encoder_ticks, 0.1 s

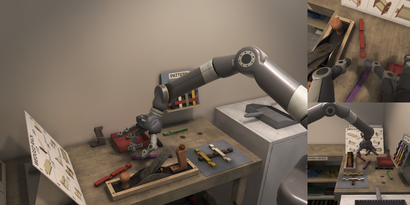R joints 16 59 29 73 -5 55 -18, 755 157 82, 7 52 -85, 100 -9 4, 39, tips 0 -35 176, 30 124 157, 0 27 178, -30 123 158. Torso joints 819. Base. Camera -20 894 793, 62 -67 -41, -73 -68 1
2228,2723,2378,2877,1989,2678,1848,39,0,-35,176,30,124,157,0,27,178,-30,123,158,819,0,0,2048

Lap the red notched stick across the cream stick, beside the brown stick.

2203,2764,2403,2833,2009,2673,1842,29,0,-32,175,30,124,157,0,22,177,-30,124,157,819,0,0,2048
